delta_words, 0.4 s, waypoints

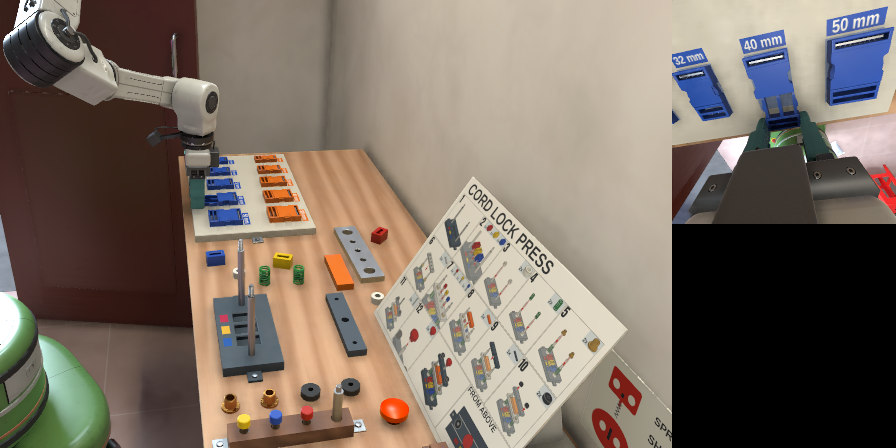R -270 650 1303, -5 100 -1, 24 0 -97, 44. Base. Camera 681, 3 47 88, 100 -6 0

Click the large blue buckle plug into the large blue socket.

R right 17 down 1 away 5 tipaway 0 close 10
